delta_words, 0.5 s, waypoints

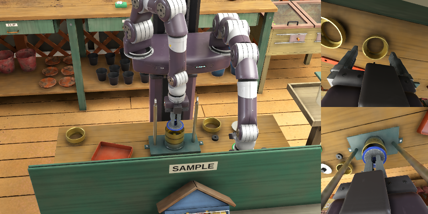R 82 1031 1216, 0 100 0, -99 0 -12, 12. L 323 1105 986, 0 100 -1, -99 0 -12, 94. Base. Camera 1168, 1 62 79, 100 -2 0

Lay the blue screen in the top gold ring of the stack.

R down 29 ccw 1 close 5 L left 3 down 27 near 1 tipaway 0 B500500500
